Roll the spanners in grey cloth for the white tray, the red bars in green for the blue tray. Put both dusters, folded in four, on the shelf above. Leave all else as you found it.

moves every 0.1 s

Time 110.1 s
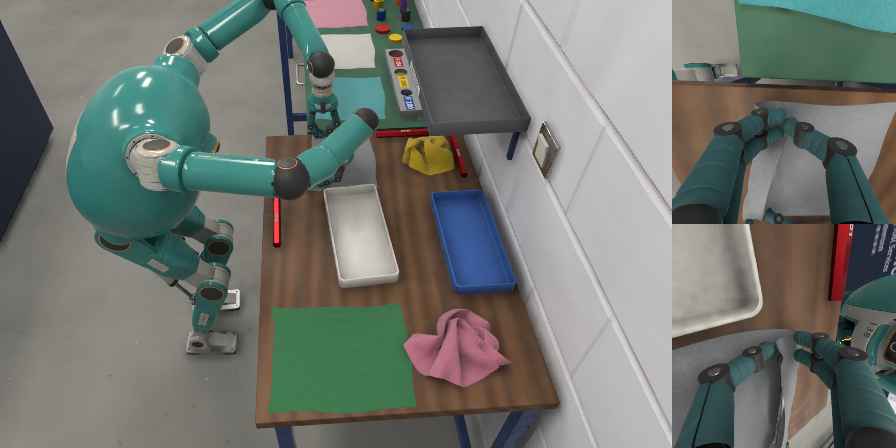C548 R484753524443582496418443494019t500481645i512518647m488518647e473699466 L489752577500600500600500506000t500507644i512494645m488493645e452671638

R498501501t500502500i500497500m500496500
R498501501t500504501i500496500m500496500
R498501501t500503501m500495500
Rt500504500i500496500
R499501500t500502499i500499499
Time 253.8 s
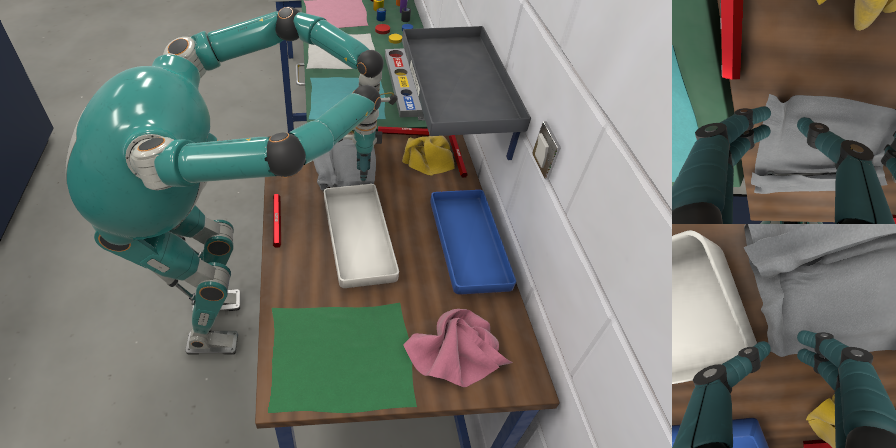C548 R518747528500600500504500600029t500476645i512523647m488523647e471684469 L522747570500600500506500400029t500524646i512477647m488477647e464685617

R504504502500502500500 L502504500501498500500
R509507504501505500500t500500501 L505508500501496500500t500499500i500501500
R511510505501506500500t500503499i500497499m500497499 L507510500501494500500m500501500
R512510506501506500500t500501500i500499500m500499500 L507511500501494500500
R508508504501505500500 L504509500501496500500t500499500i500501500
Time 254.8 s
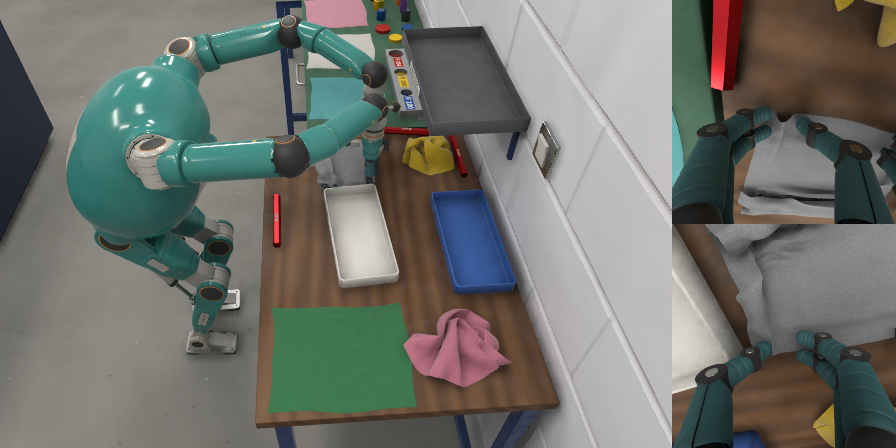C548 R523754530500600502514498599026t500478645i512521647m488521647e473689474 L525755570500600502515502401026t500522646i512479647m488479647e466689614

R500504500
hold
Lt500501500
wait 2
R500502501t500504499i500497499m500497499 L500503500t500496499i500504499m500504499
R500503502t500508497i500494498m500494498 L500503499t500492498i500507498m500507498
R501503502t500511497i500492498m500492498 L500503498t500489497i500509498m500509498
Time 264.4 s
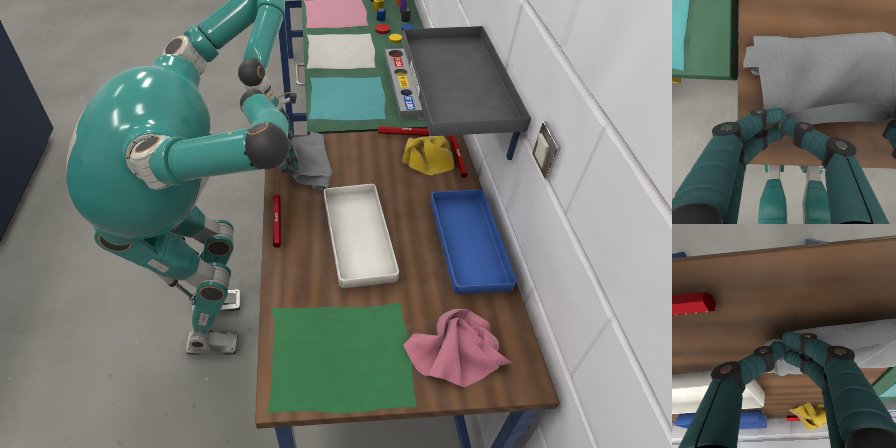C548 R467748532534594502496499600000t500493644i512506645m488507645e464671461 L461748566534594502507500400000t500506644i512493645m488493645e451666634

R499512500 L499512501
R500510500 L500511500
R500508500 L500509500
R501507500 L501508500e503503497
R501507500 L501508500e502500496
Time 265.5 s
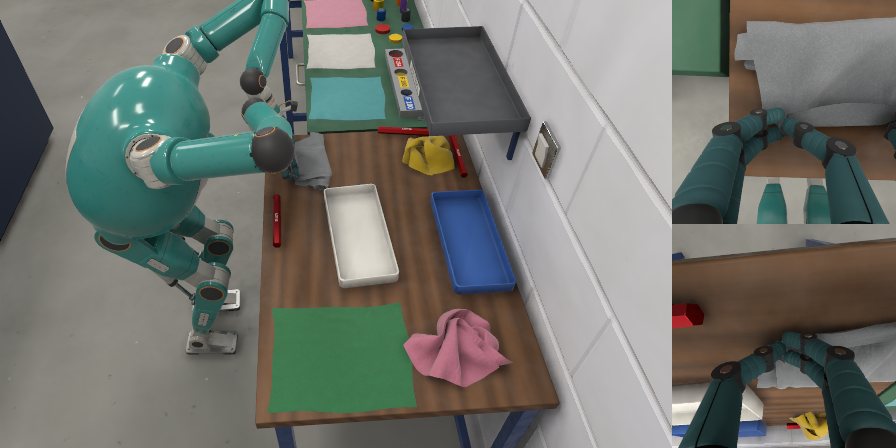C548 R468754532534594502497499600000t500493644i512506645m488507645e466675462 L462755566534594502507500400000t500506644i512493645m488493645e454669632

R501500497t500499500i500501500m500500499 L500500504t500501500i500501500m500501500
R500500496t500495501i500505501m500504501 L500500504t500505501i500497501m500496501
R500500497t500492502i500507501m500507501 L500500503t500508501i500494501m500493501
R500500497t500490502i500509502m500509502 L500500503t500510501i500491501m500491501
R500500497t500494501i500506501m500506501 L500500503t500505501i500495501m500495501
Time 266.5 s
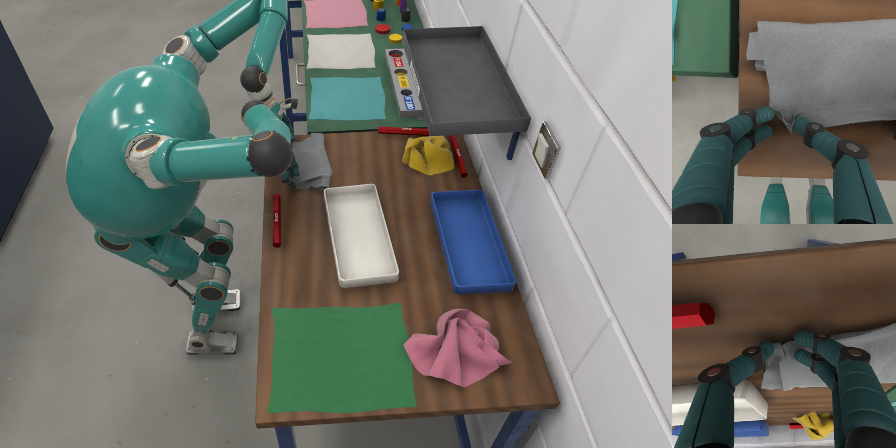C548 R468754529534594502496499600022t500480645i512520646m488519646e465675459 L462754569534594502507500400023t500520646i512481647m488479646e452670636

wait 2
Ri500503501 Lm500502500
hold
R501498500500500501500i500502502 L500498500500500501500m500502500
R500493500500500503500 L500493500500500503500m500503500
R500488500499500505500i500499501 L500488500500500505500m500502500
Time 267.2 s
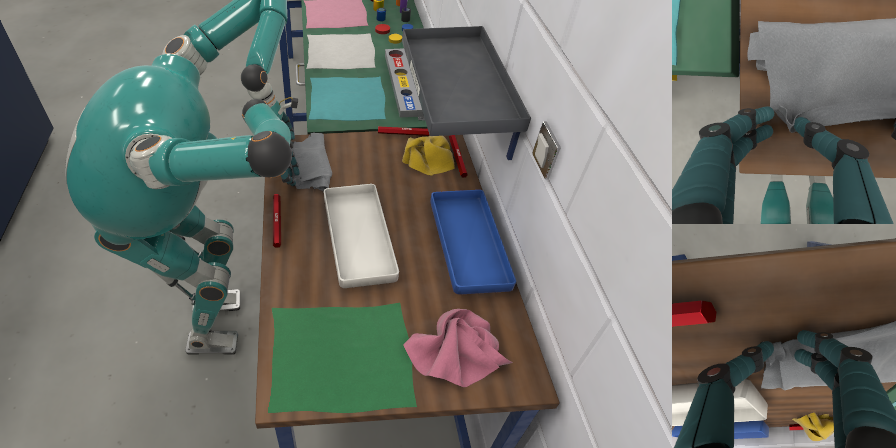C548 R468753529532595502496499600024t500480645i512523648m488519646e464675458 L461753569532595502507500400022t500520646i512481647m488481647e452669636

R501486500499500506500i500496499 L500486499499500507500m500501500
R502488501499497506500t500499500i500498499m500501500 L502488499499497506500t500502500i500499500m500498500
R503492502499492505500i500499499 L504492499499492504500
R505495502499487503500t500497500i500502499m500503500 L505495499498487503500t500503500i500497500m500497500e499497497
R506497502498484502500i500502500e498499497 L506497499498484502500e500496497
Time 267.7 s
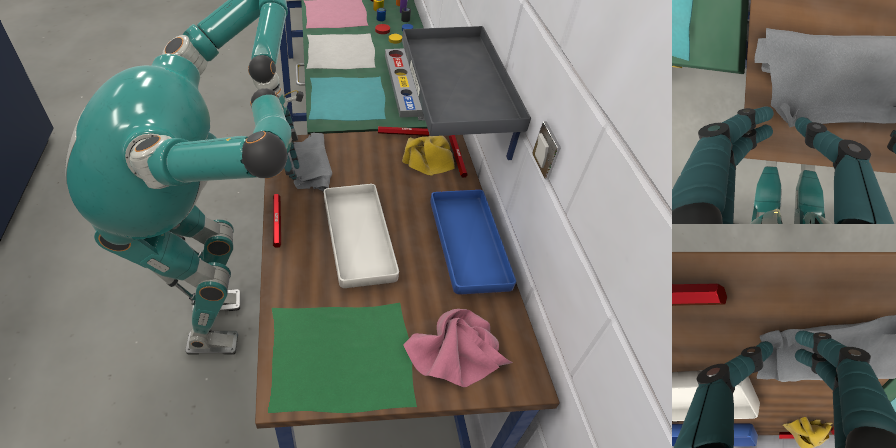C548 R469747530523597503485500599024t500479645i512521646m488520646e463673456 L462748569522597503517499402025t500522646i512480647m488480647e449667638

R507498503498483502500t500496500i500503500m500504500 L508498499498483501500t500503500i500496500m500497500e501498496
R507498503498483502500 L508498498498483501500e502499496
R508498503498483502500t500497500i500503500m500503500 L508498499498484502500t500504500i500496500m500496500e502501497
R508498503498483501500t500498500 L509498499498484502500e502501497
R508499503498483501500t500497500i500504500m500503500 L509499499498483502500t500504500i500497500m500496500e502500496
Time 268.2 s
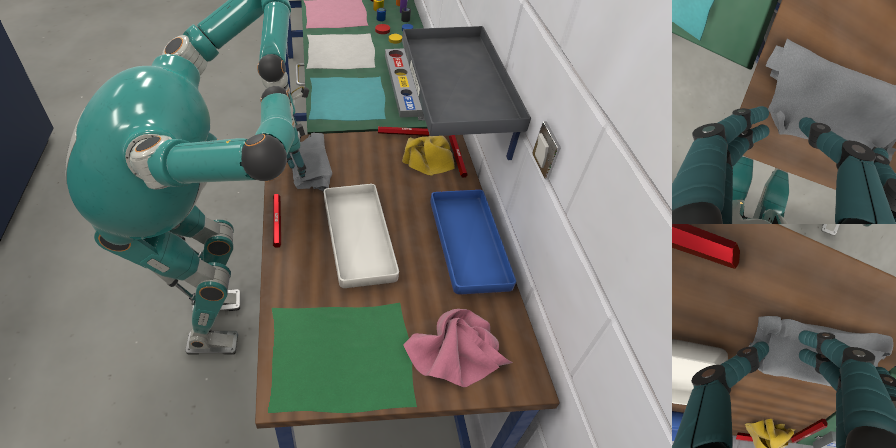C548 R472746531518598505458503591032t500475645i512524647m488524646e463674455 L466747568518598505544497410033t500526646i512475647m488476647e450666636

R508499503497483502500i500503500 L508499498498483502500e502500497
R508498503497483502500t500496500i500504500m500504500 L508498498498483501500t500503500i500497500m500497500e501498497
R508498503498483502500 L508498499498483501500
R508498503498483502500t500496500i500503500m500504500 L508498499497484501500t500503500i500496500m500497500
R507499503498483502500 L508498499497484502500
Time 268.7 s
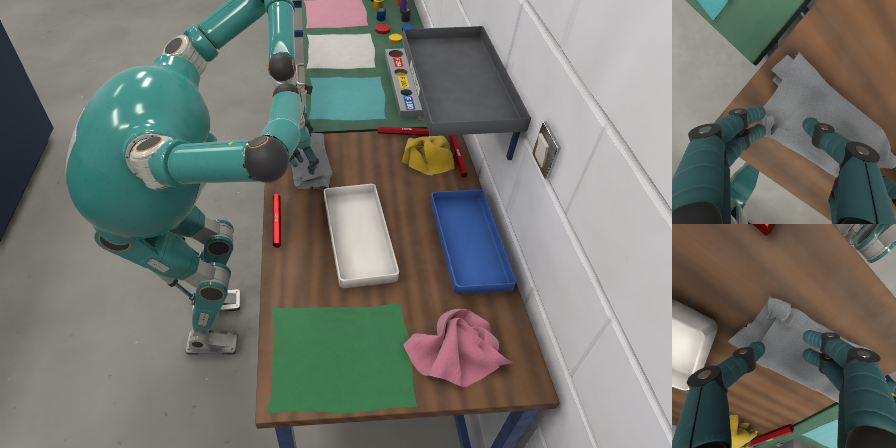C548 R477745533512599506429505570042t500470646i512529647m488529646e464676456 L471746568513599506572495431042t500530646i512471647m488471647e451666634

R508498503498483501500t500497500i500503500m500503500 L509498499498483502500t500503500i500496500m500496500
R508498503498483501500 L509498498498483502500
R508498503498483502500t500497500i500504500m500503500 L508498498498484502500t500504500i500497500m500496500
R508498503498483502500m500503500e502500505 L508498499498484501500
R508499503498483502500t500496500i500504500m500504500 L508499499498483501500t500504500i500497500m500496500
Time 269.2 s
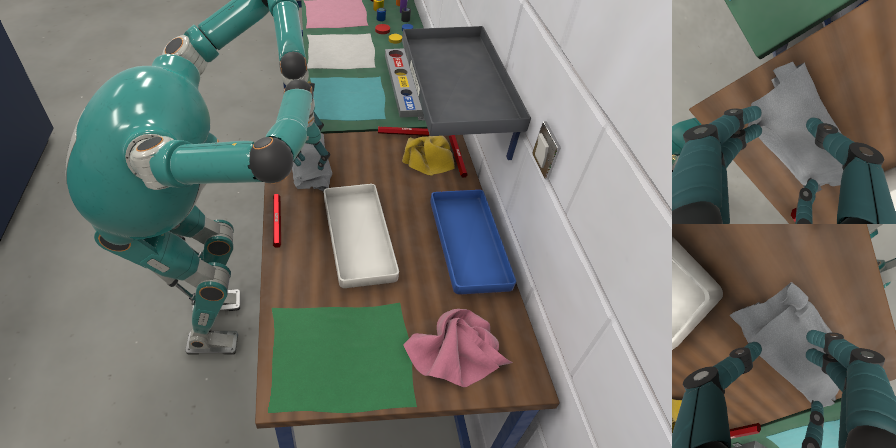C548 R481745534508600506412504547049t500466645i512532647m488532646e465677458 L475745567508600506589495454049t500534646i512467647m488467647e452667633

R508498503498483501500 L508498499498483502500i500497500
R508498503498483501500t500496500i500504500m500504500 L508498499498484502500t500503500i500496500m500496500
R507498503498483502500 L509498499498484502500e500497497
R507499503498483502500t500497500i500504500m500504500 L508498499498483502500t500504500i500496500m500497500
R508498503498483501500 L508498499498483501500
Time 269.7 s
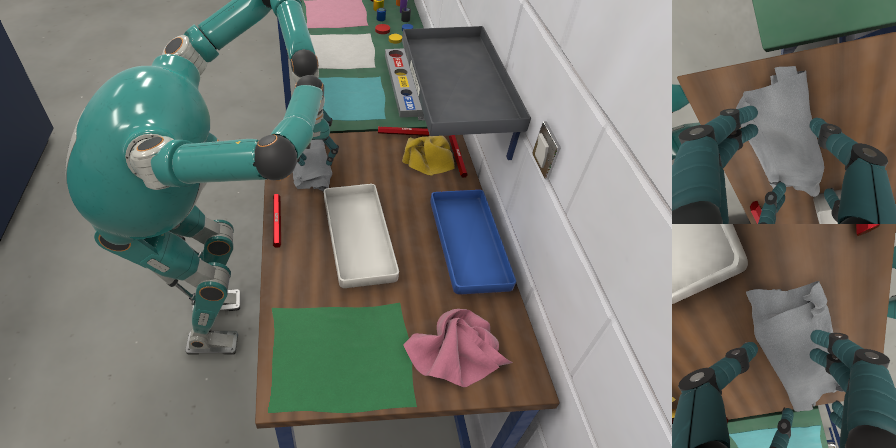C548 R485743536503600503401502513059t500461645i512538647m488537646e467679461 L480743566503600503599498488059t500538646i512463647m488463647e452667632

R508498504497483501500t500497500i500503500m500504500 L508499499498484501500t500504500i500496500m500496500
R508498504497483502500t500497500 L509499499498484502500
R506499502498487502500i500502500m500502500 L506499499498487501500
R503500501500493501500 L503499499
Re499497500
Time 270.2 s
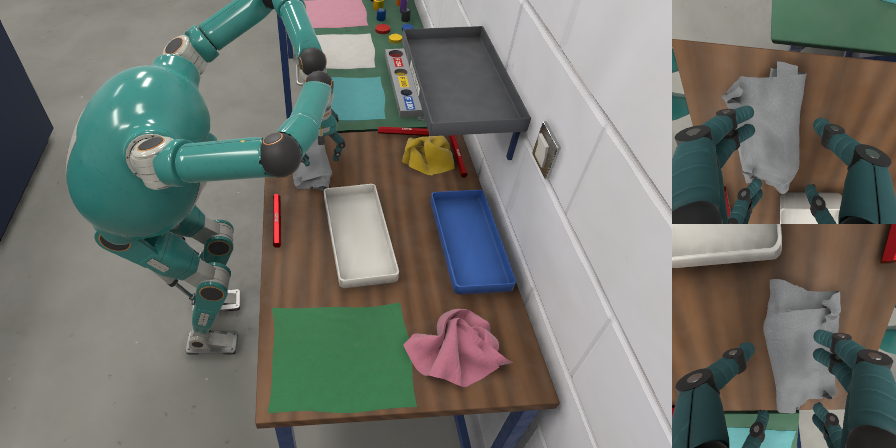C548 R488743537499600500401499488065t500458645i512540647m488541646e469681465 L483743566500600500599500512066t500542646i512459647m488459647e453667632

L500500500500500500500
hold
hold
R501505500t500501500m500499500 L500505500t500499500i500501500m500501500
R501510500i500499500 L500510500500500501500t500500499m500500499
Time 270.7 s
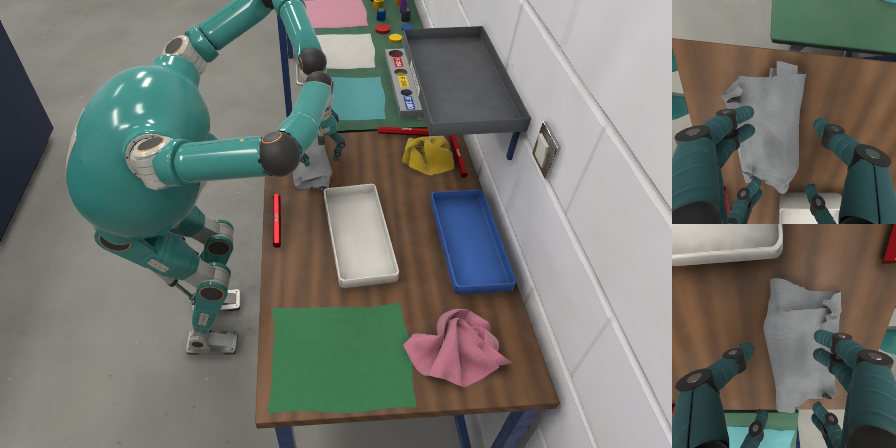C548 R488743537500600500401500488065t500458645i512541647m488541646e469680465 L483744566500600500599500512066t500542646i512459647m488459647e453667632

R501513500499499501500t500504500i500497500m500497500 L501513500t500495499i500504499m500504499
R501513501t500501500i500499500m500499500 L501513500500500501500t500498500i500502500m500502500
R500511501500499501500 L500512500t500494500i500504500m500504500
R500509500 L500509500t500501500i500500501m500500501
R500507500 L500507500i500499500
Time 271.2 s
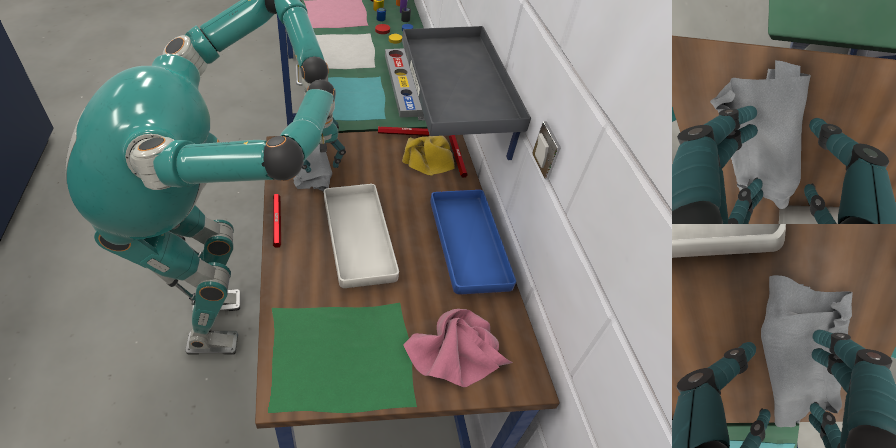C548 R489750537498600500401498486062t500460645i512539647m488539646e470684466 L484750566499600500599501512058t500537645i512463647m488462647e455671631

R500507500 L500507500m500499500
R500507500 L500508500
R500507500 L500508500
R500507500 L500507500
R500507500 L500506500
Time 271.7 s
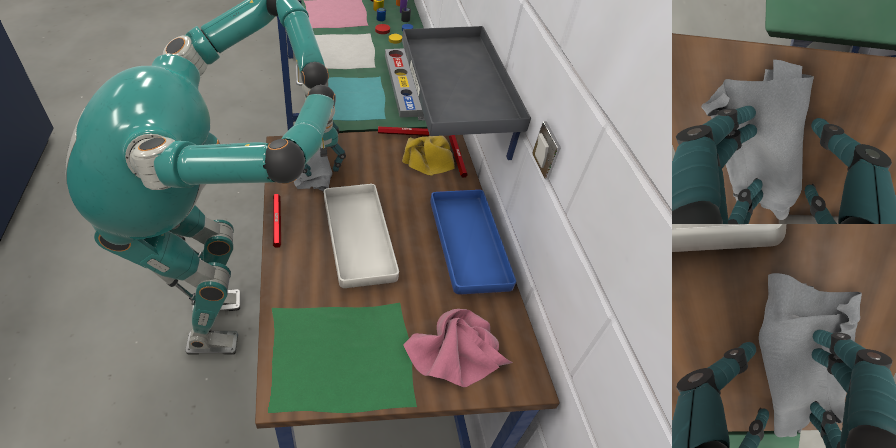C548 R489753537498600500401498486062t500460645i512539647m488539646e471686466 L484754566499600500599501512061t500540645i512461646m488462647e456673631

R500505500 L500504500
hold
hold
hold
hold
Rt500505500i500495500m500495500 Lt500495500i500505500m500505500
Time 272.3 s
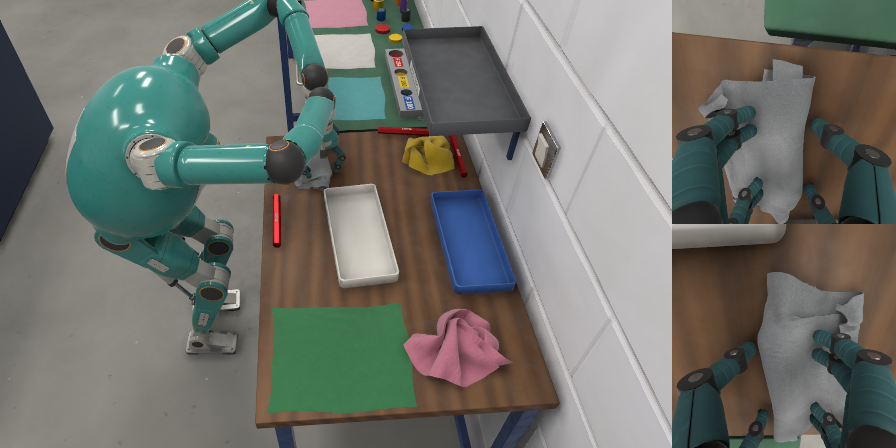C548 R489755537498600500401498486062t500460645i512539647m488539646e471687466 L484755566499600500599501512061t500540645i512461646m488462647e456673631

hold
Rt500505500i500495500m500495500 Lt500495500i500505500m500505500
Rt500505500i500495500m500495500 Lt500495500i500505500m500505500
Rt500505500i500495500m500495500 Lt500495500i500505500m500505500
Rt500505500i500495500m500495500 Lt500495500i500505500m500505500
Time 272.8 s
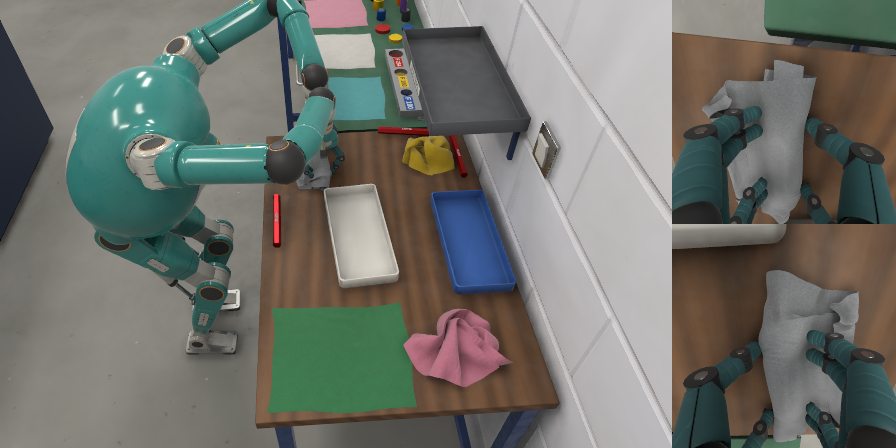C548 R489755537498600500401498486049t500467646i512533647m488533647e471687466 L484755566499600500599501512048t500533645i512468647m488468647e456673631

Rt500505500i500495500m500495500 Lt500495500i500505500m500505500
Rt500505500i500495500m500495500 Lt500495500i500505500m500505500
Rt500505500i500495500m500495500 Lt500495500i500505500m500505500
Rt500505500i500495500m500495500 Lt500495500i500505500m500505500
Rt500505500i500495500m500495500 Lt500495500i500505500m500506500
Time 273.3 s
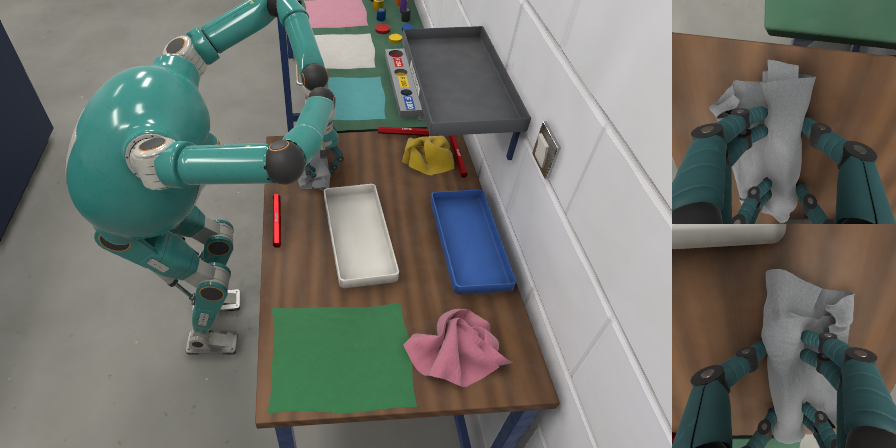C548 R489755537498600500401498486034t500474646i512526647m488525647e471687466 L484755566499600500599501512033t500525645i512475647m488475647e456673631

Rt500505500i500495500m500495500 Lt500495500i500505500m500506500
Rt500505500i500495500m500495500 Lt500495500i500505500m500506500
Rt500505500i500495500m500495500 Lt500495500i500505500m500506500
Rt500506500i500494500m500495500 Lt500495500i500506500m500507500
Rt500506500i500494500m500495500 Lt500499499i500507499m500508499
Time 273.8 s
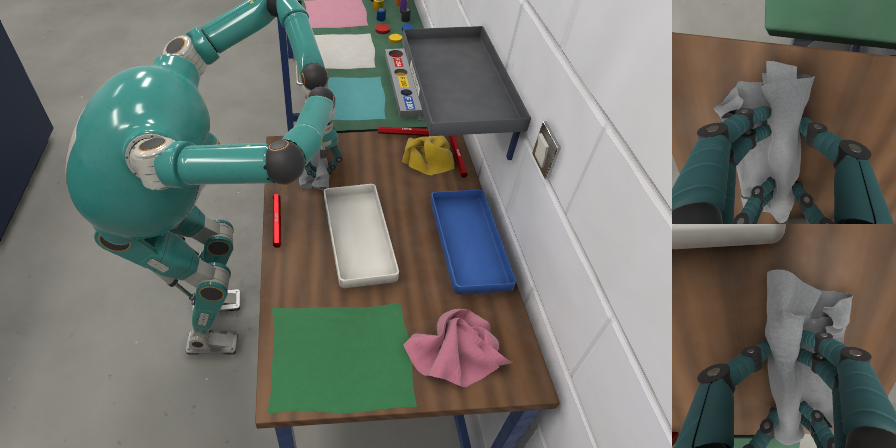C548 R489755537498600500401498486025t500478646i512523648m488520647e471687466 L483755566499600500599501512027t500523646i512478648m488479648e456673631

Rt500502499i500493499m500494500 L500501500500500501500t500499499i500507499m500504498
Ri500497499m500494500 Li500508499m500503498
Rm500493500 Lt500498499i500508499
Rt500503499i500496499m500497499 Lt500496499i500505498m500504499
Rt500509497i500492497m500494497 Lt500490497i500509497m500508498
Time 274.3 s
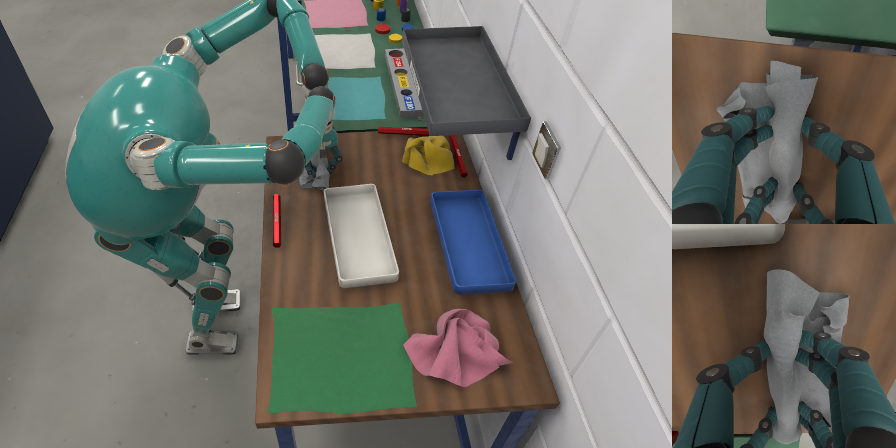C548 R488754537498600500401498486024t500478646i512521647m488518648e471686466 L483755566498600500599502512027t500525646i512480648m488482647e456673631

Rt500514495i500488496m500490495 Lt500484495i500513495m500512497
Rt500518493i500485495m500487495 Lt500482494i500514495m500513496
Rt500514495i500489496m500491497 Lt500485495i500513495m500512496
Rt500508498i500492498m500495499 L501502501500500500500i500509497m500509497
Rt500509498m500495499 Li500510497m500510497
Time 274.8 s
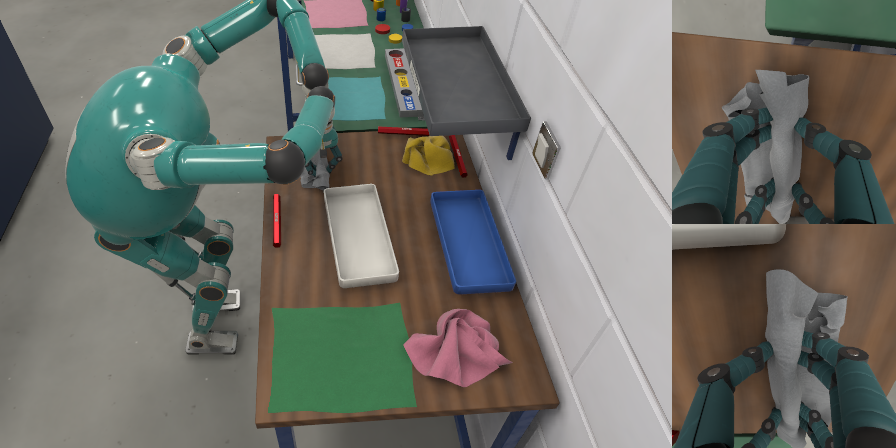C548 R489754538498600500401498486019t500481645i512519647m488515646e471686466 L483754565498600500599502512019t500520645i512484646m488484646e456673631

Rt500510497i500491497m500494498 Lt500488495m500511496
Rm500493498 Lt500487495i500511496
Rt500511496i500490497m500492498 Lt500486495m500512496
Rt500512495i500489496m500492497
Rt500513495m500491497
Rt500514495i500488496
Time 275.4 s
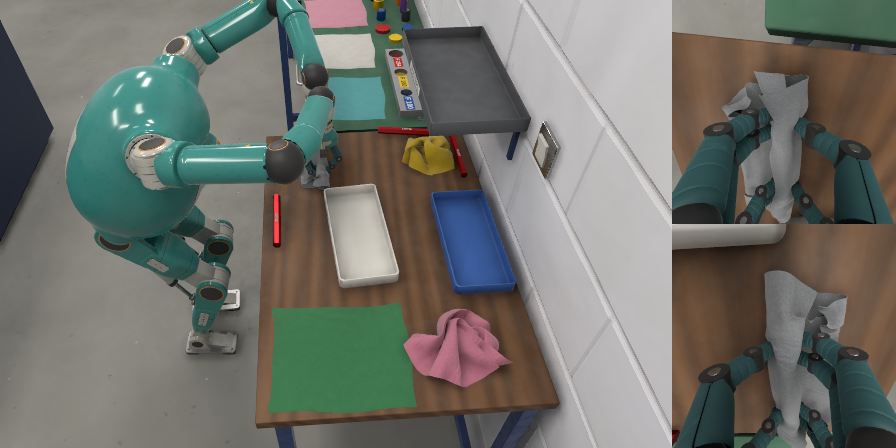C548 R489754538499600500401499486019t500481645i512519647m488515646e471686466 L483754565498600500599502512018t500520645i512485646m488484646e456673631

Ri500487496m500490497
Rt500515494m500490496
hold
hold
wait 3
R500499499 L500499501
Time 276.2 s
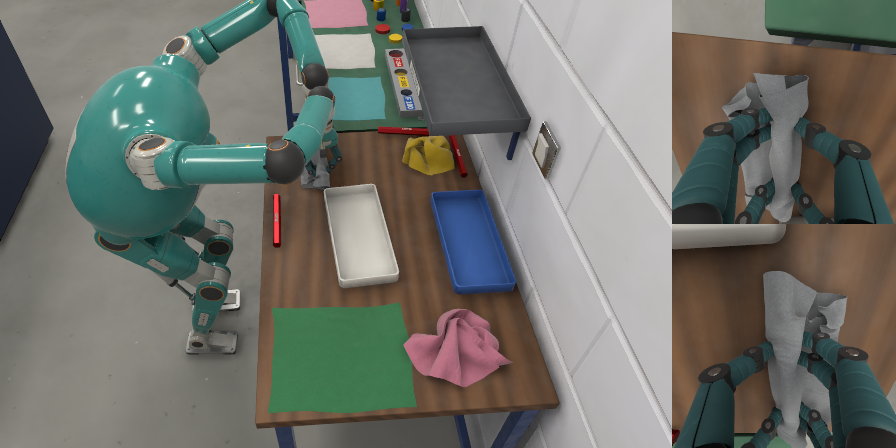C548 R489754538499600500401499486018t500481645i512519647m488514646e471686466 L483754565498600500599502512018t500519645i512485646m488484646e456673631

R500496499 L499496501
R500494499t500514495m500491497 L499494501
R499493499t500509497i500491497m500494498 L500492501t500490497i500508498m500509497
R499492499t500507498i500492497m500495499e498493499 L500492500t500494498i500504499m500505498
R499491500t500508497i500491497m500495499e498493499 L499491500t500498500i500503500m500501500
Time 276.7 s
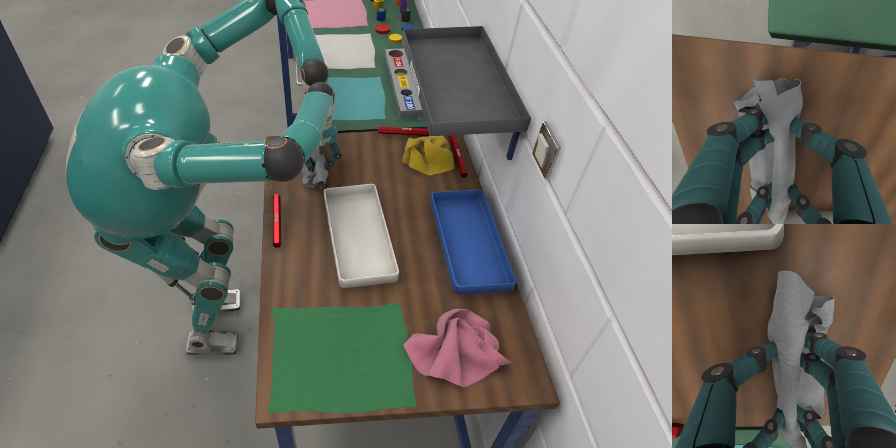C548 R488751537498600500401498486011t500485644i512516646m488511645e470685466 L483751565498600500599502512007t500514643i512489645m488491644e455672631

R499491500t500509496i500491497m500494498e498493500 L498490500t500497499i500503499m500501500
R499490500500500501500t500510496i500490497m500494498 L498489500500500501500t500496499i500504499m500502500
R498487500500500502500t500511496i500489497m500493498 L498488500499500502500t500495498i500505498m500503499e496493501
R497485500499500502500t500512495i500489496m500492497 L498486500499500502500t500494498i500506498m500504499
R497484500499499502500i500488496 L498485500500500502500t500493498i500507498m500505499
